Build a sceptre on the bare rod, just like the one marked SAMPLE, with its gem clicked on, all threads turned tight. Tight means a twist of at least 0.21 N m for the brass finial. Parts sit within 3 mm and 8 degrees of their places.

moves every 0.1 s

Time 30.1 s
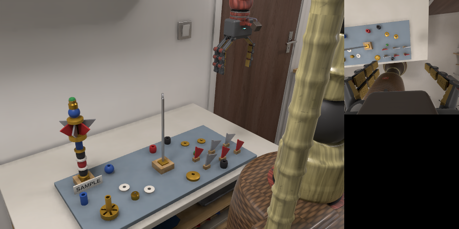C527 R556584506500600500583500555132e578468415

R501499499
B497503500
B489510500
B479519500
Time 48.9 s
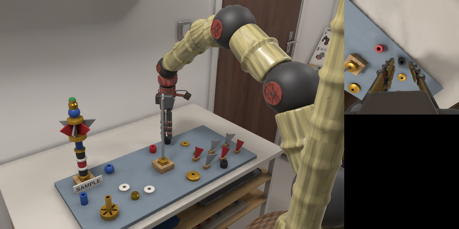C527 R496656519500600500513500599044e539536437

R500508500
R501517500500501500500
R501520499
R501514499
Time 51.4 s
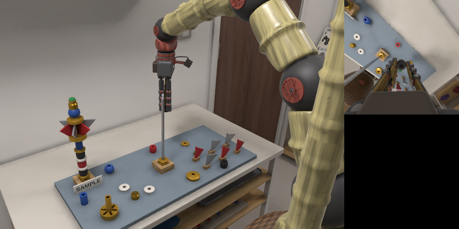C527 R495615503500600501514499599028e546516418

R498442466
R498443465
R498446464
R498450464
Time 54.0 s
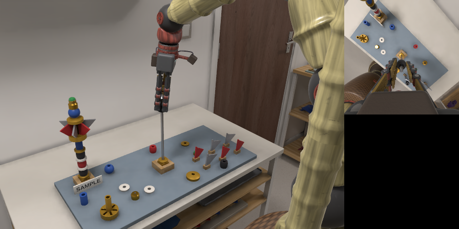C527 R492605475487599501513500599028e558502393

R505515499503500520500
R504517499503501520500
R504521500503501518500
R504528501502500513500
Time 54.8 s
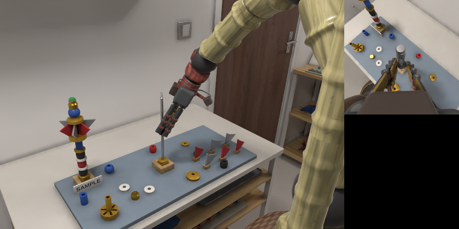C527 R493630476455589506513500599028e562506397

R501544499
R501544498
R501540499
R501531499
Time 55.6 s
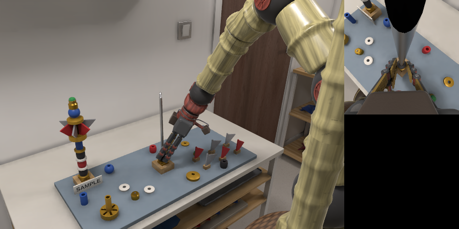C527 R493654476455589506513500599028e556516408

hold
R500499500500500500510
hold
hold
hold
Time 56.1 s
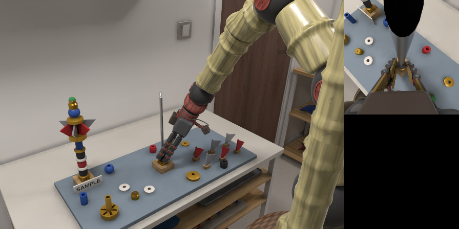C527 R493654476455589506514500599031e556516409

hold
R501498499
hold
hold
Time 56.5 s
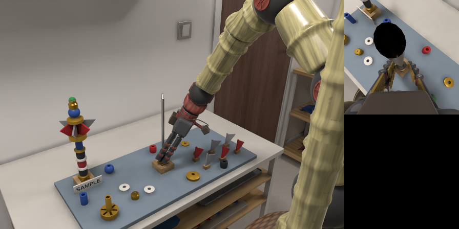C527 R493654476455589506513500599038e556516408

hold
hold
R511494496500500499511
R521489492500499498500
R527487482500496496500
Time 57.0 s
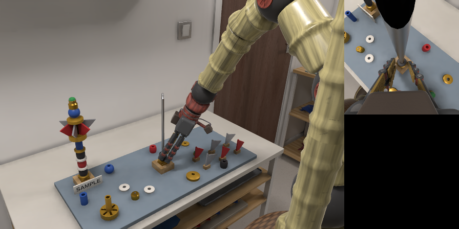C527 R497653474456590506513500599038e558514406

R523490472499494493500
R506494462499491487500
R486498457499487483500
R467500457500485480500
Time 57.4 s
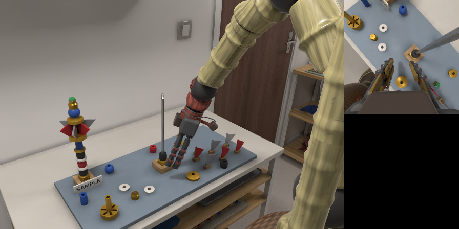C527 R500650460470595501501499600049e558509398

R459501459500485480500
R459502465501487483500
R468506471502489486500
R480510481501493491500
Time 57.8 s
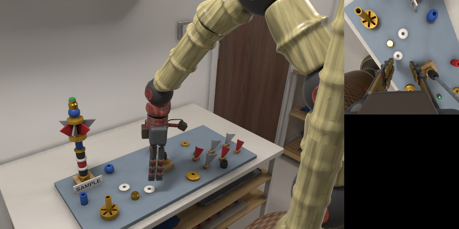C527 R485652446496600500482499598049e543510396

R489511489500496496500
R497507496
R500501498500499500500
R501498499
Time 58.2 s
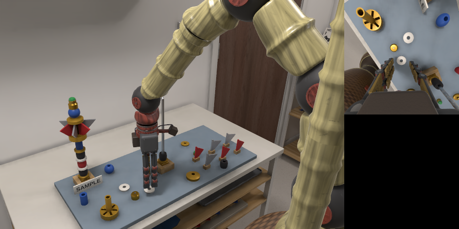C527 R482656443500600500478500598049e538512397

hold
hold
hold
hold
hold
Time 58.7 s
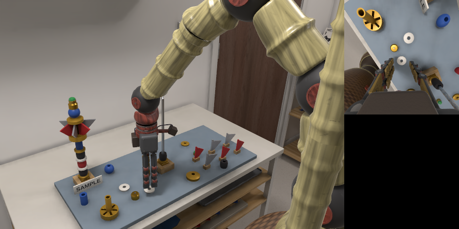C527 R481656443500600500478500598049e538512397

R502510500
R502521500
R502525500
R501518500
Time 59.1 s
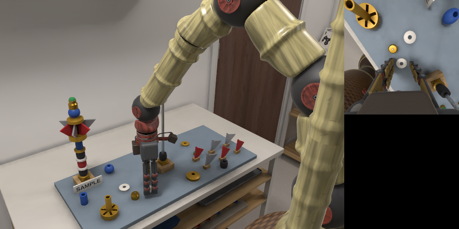C527 R481664444501600500478500598049e535515400

R502509499
R502502499
hold
hold
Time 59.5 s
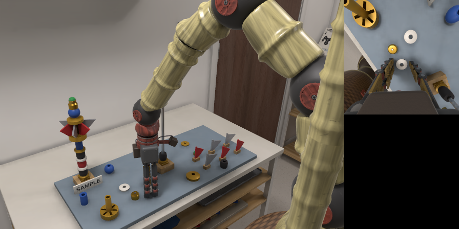C527 R482666443500600500478500598049e534517400

R501499500500501501482
hold
R501498500500500500500
R501498500
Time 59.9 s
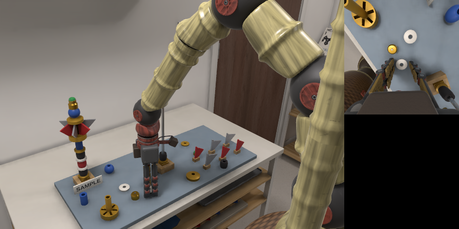C527 R482666443500600500479500598044e534517400

hold
hold
hold
hold
R501487500
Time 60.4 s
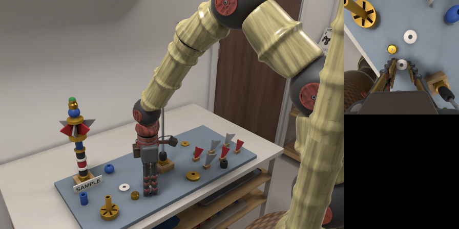C527 R482666443500600500479500598034e534517401

R501474501
R501456504500501500500
R501446508500503500500
R499438514500504500500
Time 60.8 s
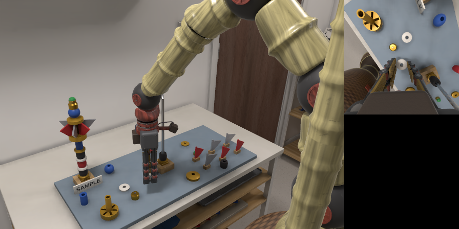C527 R482651445500600501480499598034e541510395

R500436517500505500500
R500436521499506500500
R500437524499506500500
R499438527500507499500
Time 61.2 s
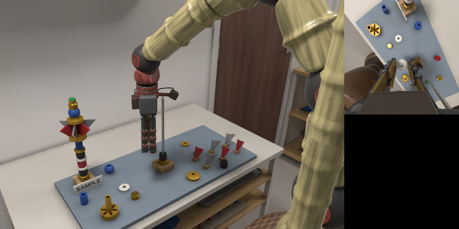C527 R481625453499600500488500599034e549504391

R500438528500508499500
R501439529500508500500
R504440530500509500500
R508445528500509500500
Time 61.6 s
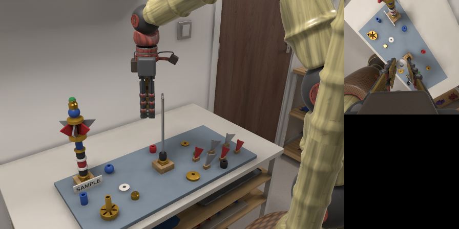C527 R481601464499600500499500600034e552502392

R512453526500508499500
R519467521500507499500
R524480517500507500500
R524494511500506500500
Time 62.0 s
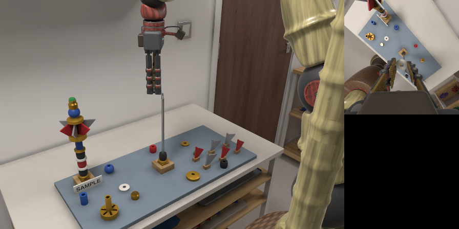C527 R488587473500600500510500600034e554501393

R519500507501504500500
R511502503
R504500501
hold
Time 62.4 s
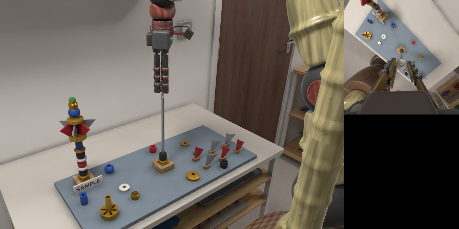C527 R493587475499600500513500599034e556501393

hold
hold
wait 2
R502498500
R503498500
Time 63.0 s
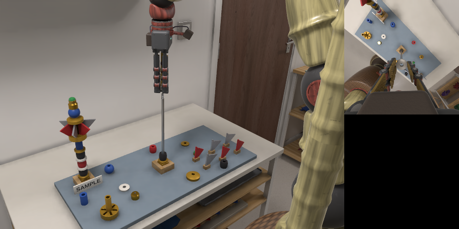C527 R492587475500600501513499599034e556501393

hold
hold
hold
R501504499
R501510499
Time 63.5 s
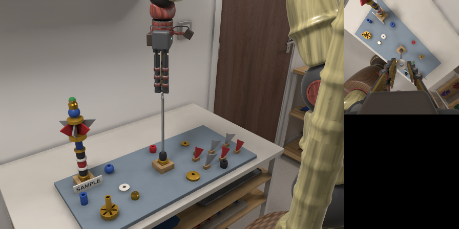C527 R493588475500600501513499599034e556501393

R501514500
R501514500
R502515500
R502516499500500501500
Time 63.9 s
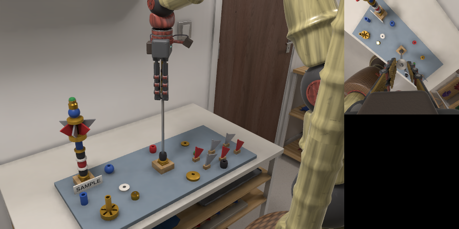C527 R493595475500600500513500599034e555502394

R502519499500500507500
R503521499501500513500
R505519500503501517500
R505516499503501519500
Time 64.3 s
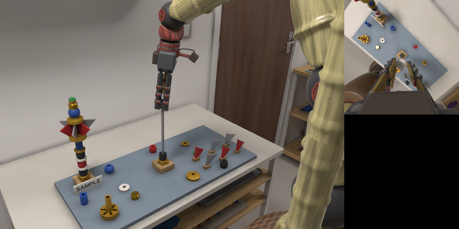C527 R493603475485599502513500599034e559501392

R505515499503500520500
R505519500503500520500
R504525501503500516500
R503531500502500511500
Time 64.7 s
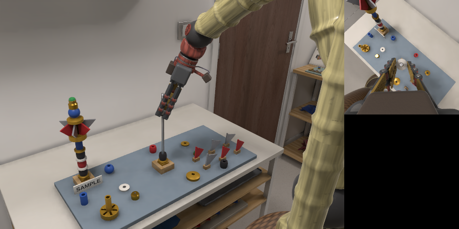C527 R494611475460591505514500599034e565501389

R502539499501500506500
R502545499
R501548499
R501547499
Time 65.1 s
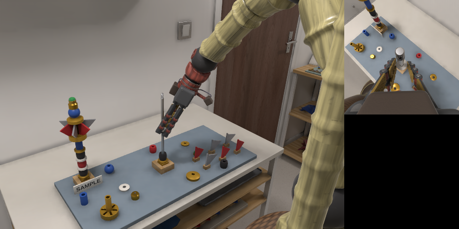C527 R494629475455589506513500599034e562505396

R502545499
R501542499
R501532499e489514521
R501522499e491510515
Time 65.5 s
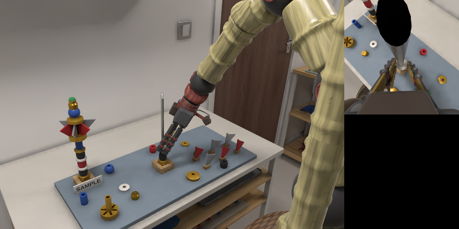C527 R494647475455589506513500599034e558512405

R501509499e495505509
R501503499
hold
hold
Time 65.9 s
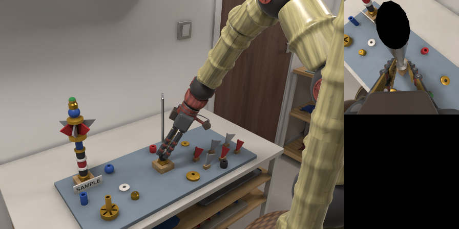C527 R494650475455589506514500599034e557512407

hold
hold
hold
R500499499
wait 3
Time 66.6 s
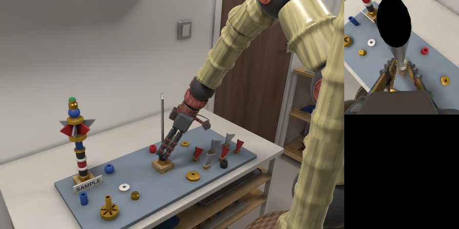C527 R493650475455589506514500599034e557512407

R500499500500500500510
hold
hold
hold
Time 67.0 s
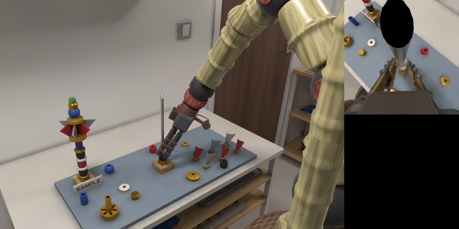C527 R493650475455589506514500599034e557512407

hold
hold
hold
hold
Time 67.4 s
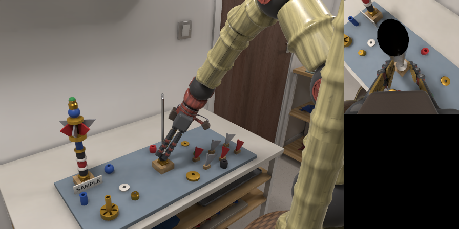C527 R493650475455589506514500599044e557513407

hold
hold
R512493499
R523487500500500499500
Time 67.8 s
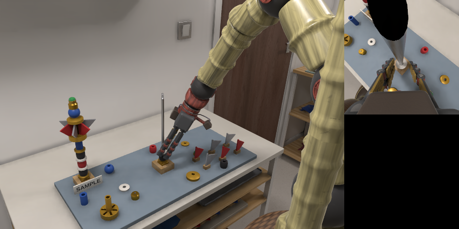C527 R496649475455589506514500599044e558512406

R528484508499500495500
R522488520498500491500
R506497536498500485500
R489506547497500481500
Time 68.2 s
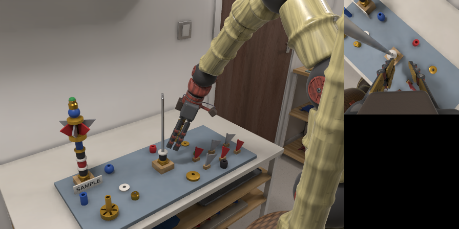C527 R502646485469595504513500599044e558511409

R472510550497500479500
R462512546498500479500
R458511531499500483500
R460512516500500488500
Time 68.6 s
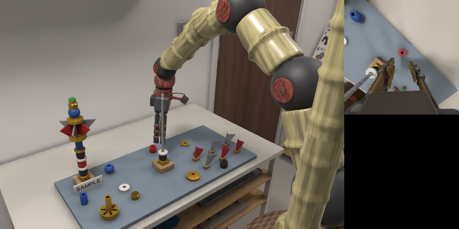C527 R487651501495600499513501599044e541524426

R472513505501500493500
R485514502501500497500
R495509501
hold
